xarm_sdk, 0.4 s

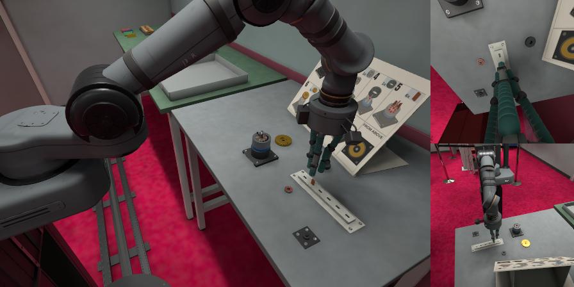R 643 -137 71, -1 1 -100, 88 48 0, 18. Base. Camera 209 -477 535, 32 73 -60, 90 -43 -5
arm.set_servo_cartesian([643.2, -136.6, 70.9, -179.8, -0.7, 118.5])
arm.set_gripper_position(119)
base.move(0.0, 0.0, 0.0)

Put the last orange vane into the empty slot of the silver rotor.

arm.set_servo_cartesian([643.3, -136.6, 68.3, -180.1, -0.2, 119.5])
base.move(0.0, 0.2, 0.0)
